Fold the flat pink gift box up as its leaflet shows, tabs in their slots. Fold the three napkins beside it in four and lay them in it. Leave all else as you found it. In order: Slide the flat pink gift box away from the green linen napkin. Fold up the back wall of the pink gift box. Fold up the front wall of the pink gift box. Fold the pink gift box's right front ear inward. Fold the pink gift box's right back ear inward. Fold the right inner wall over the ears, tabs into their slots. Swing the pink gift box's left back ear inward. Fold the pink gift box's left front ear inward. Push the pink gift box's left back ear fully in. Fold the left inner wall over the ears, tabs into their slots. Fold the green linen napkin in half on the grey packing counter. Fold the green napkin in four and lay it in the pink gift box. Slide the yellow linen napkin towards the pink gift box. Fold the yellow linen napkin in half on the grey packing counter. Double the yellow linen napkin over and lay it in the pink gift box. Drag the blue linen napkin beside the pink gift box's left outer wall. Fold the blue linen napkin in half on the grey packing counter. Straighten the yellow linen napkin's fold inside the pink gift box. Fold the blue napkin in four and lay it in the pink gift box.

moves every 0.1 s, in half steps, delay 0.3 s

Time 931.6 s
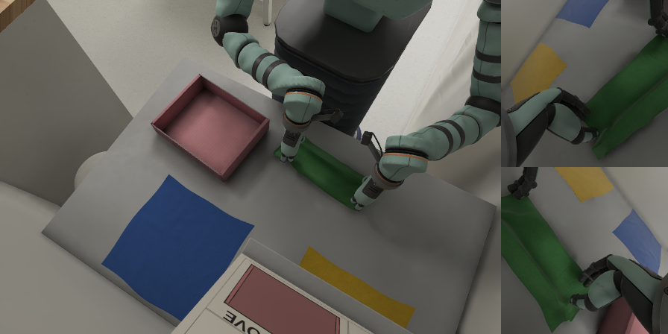C568 R526689334519593532453538420024t512521605i518558605m503558605e485651399 L565689304522593531554462575024t513479605i518442605m503442605e631656343

L499508502
R499500502
hold
hold
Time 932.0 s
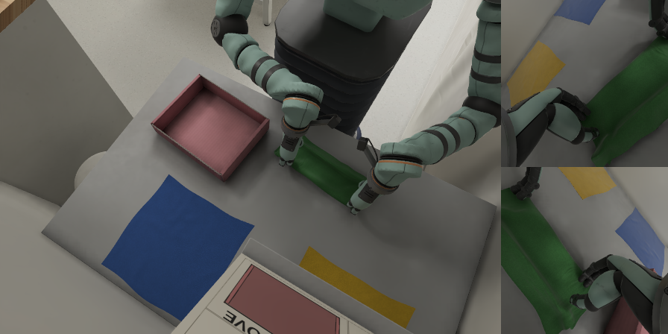C568 R525693333519593532453538420024t512521605i518558605m503558605e485651399 L564693303522593531554462575024t513479605i518442605m503442605e630657343

R499500502 L499500502
R499502502 L499502502
R501502503 L499504502
R499502502 L499504502
R496502498 L496500498
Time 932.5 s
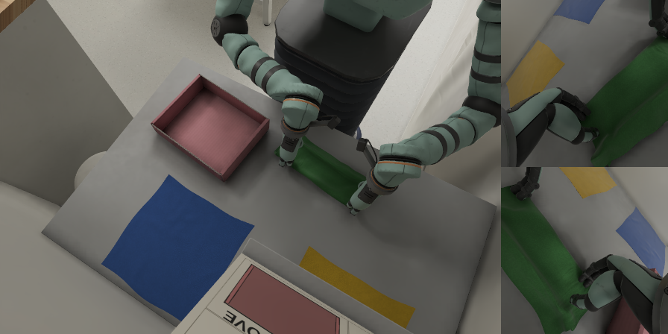C568 R525694333519593532453537420024t512521605i518558605m503558605e485651399 L564694303522593531554462575024t513479605i518442605m503442605e630657343

R493500492 L495500493
R490498488 L492498489m501499500
R489498486i500502501m500501501 L489498486
R488498483 L487498485m501498501
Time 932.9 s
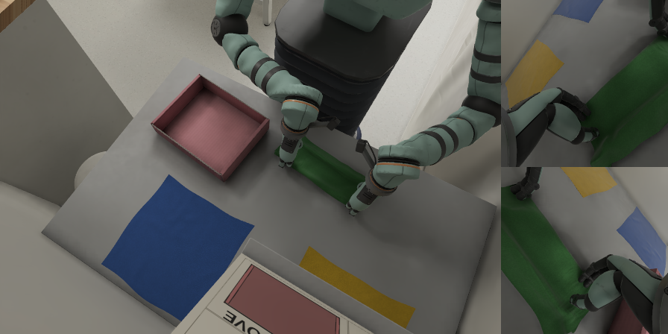C568 R525694332519593532453537420023t512521605i518556605m503557605e485651399 L564694302522593530554463575023t513479605i517443605m503443605e630657342

R486498482i500503501 L487498485i501498501
R486500482 L488498483m500497501
R485498481i500504501 L488498483i501497501
R484498479 L486500482
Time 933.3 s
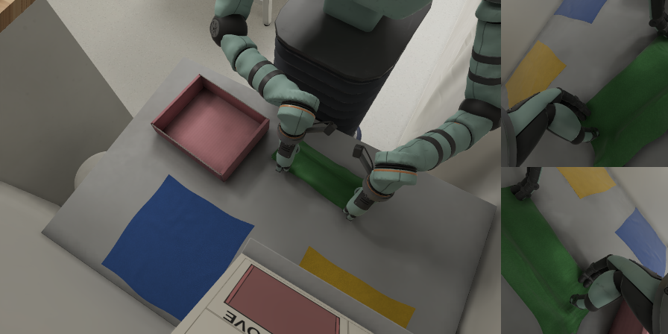C568 R522694329519593532453538420023t512521605i518556605m503557605e485649396 L561694299522593531554462575023t513479605i517444605m504444605e627656340

R484500479i500504501e494484481 L486500480m499497500
R484500479m500502500 L486498480
R482500478 L486498480i499496501
R483500476i500505501 L485500481i499496500
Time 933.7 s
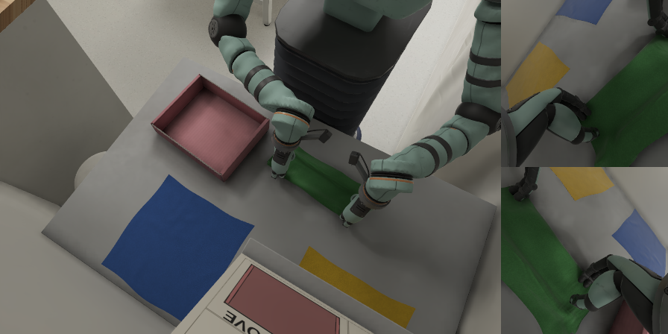C568 R519694324519593532453538420023t512521605i518556605m503557605e484646393 L559694294522593531554462575023t513479605i518444605m504443605e623655336

R484500479 L485500481m500498501
R486500480i501506501 L487500480
R486500480 L487498480
R486500480 L486500482
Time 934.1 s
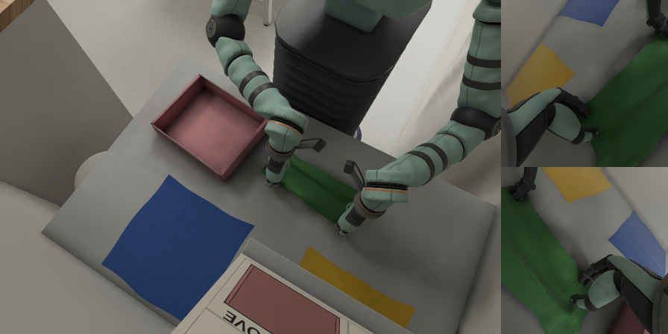C568 R516694318519593532453538420023t512521605i517556605m503558605e484643389 L555694289522593531554462575024t513479605i517443605m503442605e619654333

R486500482i500506501m500501501 L488500483m500499501
R487500485 L489500486
R487500485 L491498487
R488500488 L493498488i501497501
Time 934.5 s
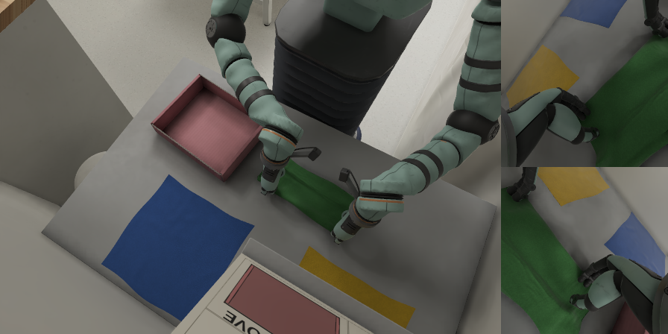C568 R513694313519593532453538420024t512521605i518557605m503558605e484640386 L553694285522593531554462575024t513479605i517442605m503442605e616653330

R491500491i500506500 L492500489
R495500496m501500500
hold
Lm500498501
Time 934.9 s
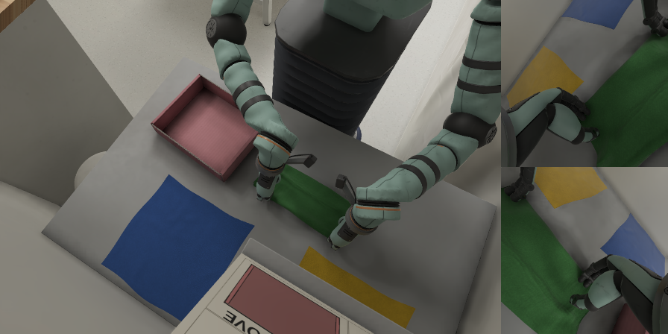C568 R510694310519593532453537420024t512521605i518557605m503558606e485638384 L551694282522593531554462575024t513479605i518442605m503442605e614652328

hold
R501498503t500497500i500508501m499503500 L501498503t500502500i500494501m500495501
R501488503497498501500m499504500 L501486503497502501500t500503500i500492501m500494501
R501476503496494503500m499503500 L501474503495506502500t500502500i500494501
R501474503495490502500t500497500m500503500 L500472504496510505500t500503500i500497500m500497500
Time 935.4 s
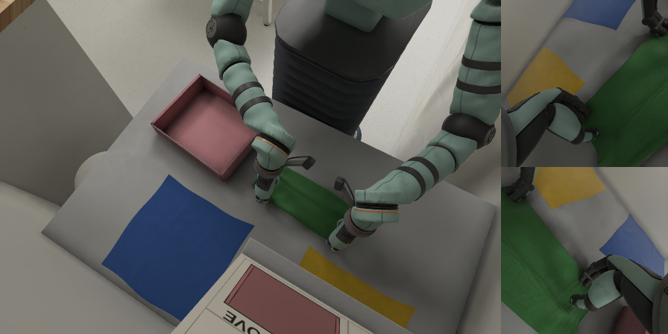C568 R510694309519593532453537420025t512521605i518559605m504558605e485638384 L550694281522593530554463575024t513479605i518442605m503442606e613652327

R500480504495488502500i500498500 L500478504496514505500t500503500i500501499m500499499
R500484504495484502500i500497500 L499484506496518505500m500500499
R502486501493480501500 L498488508497522505500m500501499
R502490501493478501500i500498500 L499490511497524505500i500501500
